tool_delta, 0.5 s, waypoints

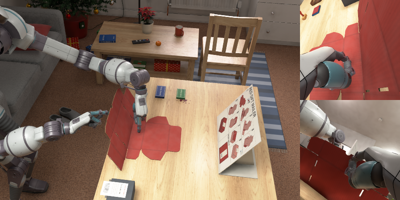R -231 1284 1308, 80 57 19, 56 -82 14, 0, tips 44 96 117, 40 136 150, 7 50 80. L -41 1354 1441, -9 96 25, -29 -27 92, 0, tips 44 -96 117, 40 -134 150, 7 -50 80. Base. Camera 2161, 1 64 76, 100 -2 0

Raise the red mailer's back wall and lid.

R495511506500500500500t500500501i500503498m500500500 L500498510495500499500t501499500i500493497m500500500 B500500500
